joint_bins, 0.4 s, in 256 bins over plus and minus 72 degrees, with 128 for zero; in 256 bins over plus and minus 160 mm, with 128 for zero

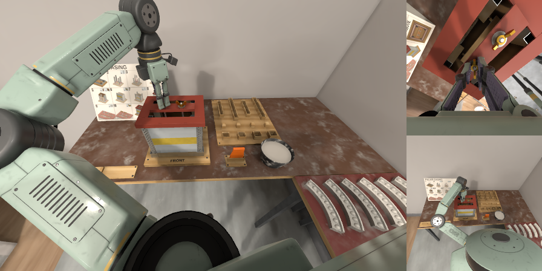R joints -50 110 68 94 67 109 13, 701 -8 240, 1 0 -100, -91 -42 -1, 13. Torso joints 611. Base. Head -17 47. Camera 233 -23 528, 65 -20 -73, -30 -95 0

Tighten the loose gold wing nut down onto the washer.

128 127 127 128 129 129 188 2 129 128 128 128 128 128
